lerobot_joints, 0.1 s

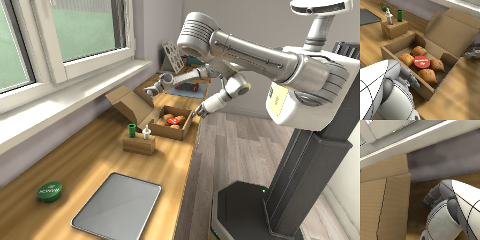R joints 60 42 -70 65 -61 20 -157, 773 -45 27, -5 82 -57, 100 0 -9, 53, tips 11 4 134, 16 99 135, 7 47 80, -11 44 71. L joints 104 25 -98 132 -126 89 25, 441 -20 67, 37 -56 -74, -60 -75 27, 52, tips 11 -4 134, 16 -97 136, 6 -47 81, -11 -43 71. Torso joints 642. Base. Camera 400 825 468, 15 -86 -48, -98 -21 7
{"right_j1.pos": 60.3, "right_j2.pos": 42.3, "right_j3.pos": -70.3, "right_j4.pos": 64.6, "right_j5.pos": -60.8, "right_j6.pos": 20.4, "right_j7.pos": -156.8, "right_grip.pos": 51, "right_thumb_x.pos": 10.9, "right_thumb_y.pos": 3.8, "right_thumb_z.pos": 133.9, "right_index_x.pos": 16.3, "right_index_y.pos": 98.5, "right_index_z.pos": 135.0, "right_middle_x.pos": 7.1, "right_middle_y.pos": 46.6, "right_middle_z.pos": 79.6, "right_ring_x.pos": -10.8, "right_ring_y.pos": 43.6, "right_ring_z.pos": 71.0, "left_j1.pos": 104.2, "left_j2.pos": 25.4, "left_j3.pos": -98.5, "left_j4.pos": 132.3, "left_j5.pos": -126.2, "left_j6.pos": 89.2, "left_j7.pos": 24.5, "left_grip.pos": 50, "left_thumb_x.pos": 10.9, "left_thumb_y.pos": -4.1, "left_thumb_z.pos": 134.2, "left_index_x.pos": 15.9, "left_index_y.pos": -97.0, "left_index_z.pos": 135.5, "left_middle_x.pos": 6.2, "left_middle_y.pos": -46.8, "left_middle_z.pos": 80.6, "left_ring_x.pos": -10.8, "left_ring_y.pos": -43.0, "left_ring_z.pos": 71.3, "t1.pos": 642.1, "forward.pos": 0.0, "left.pos": 0.0, "turn_left.pos": 0.0}

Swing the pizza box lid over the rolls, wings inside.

{"right_j1.pos": 64.8, "right_j2.pos": 42.2, "right_j3.pos": -74.8, "right_j4.pos": 63.9, "right_j5.pos": -61.1, "right_j6.pos": 24.0, "right_j7.pos": -149.4, "right_grip.pos": 51, "right_thumb_x.pos": 10.7, "right_thumb_y.pos": 3.7, "right_thumb_z.pos": 133.9, "right_index_x.pos": 16.3, "right_index_y.pos": 98.4, "right_index_z.pos": 135.0, "right_middle_x.pos": 7.1, "right_middle_y.pos": 46.6, "right_middle_z.pos": 79.7, "right_ring_x.pos": -10.8, "right_ring_y.pos": 43.7, "right_ring_z.pos": 70.9, "left_j1.pos": 104.2, "left_j2.pos": 25.3, "left_j3.pos": -98.5, "left_j4.pos": 132.3, "left_j5.pos": -126.3, "left_j6.pos": 89.2, "left_j7.pos": 24.5, "left_grip.pos": 50, "left_thumb_x.pos": 10.6, "left_thumb_y.pos": -4.1, "left_thumb_z.pos": 134.1, "left_index_x.pos": 15.8, "left_index_y.pos": -97.5, "left_index_z.pos": 135.1, "left_middle_x.pos": 6.2, "left_middle_y.pos": -46.8, "left_middle_z.pos": 79.9, "left_ring_x.pos": -10.8, "left_ring_y.pos": -43.3, "left_ring_z.pos": 71.1, "t1.pos": 642.1, "forward.pos": 0.1, "left.pos": 0.0, "turn_left.pos": 0.0}
